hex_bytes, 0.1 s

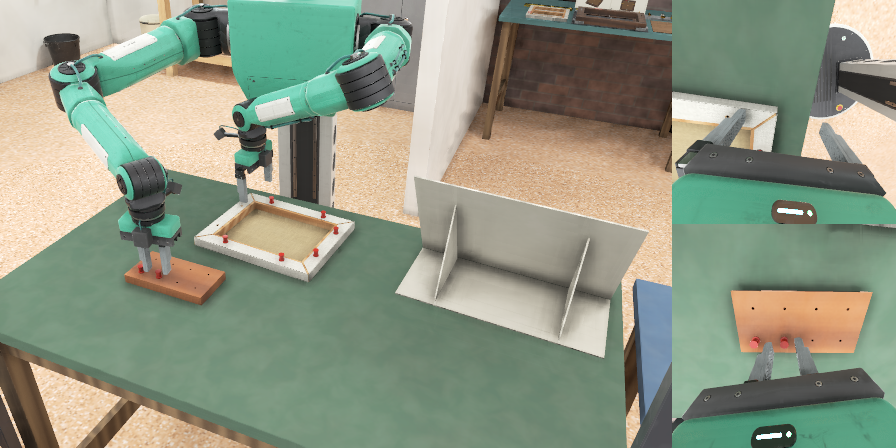R -354 735 973, 0 100 0, 98 0 -19, 32. L -190 747 1349, 1 100 4, 44 -4 90, 110. Base. Camera 784, 2 54 84, 100 -3 0

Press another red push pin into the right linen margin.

8077FA848800800800B67800800800800800800000800800800
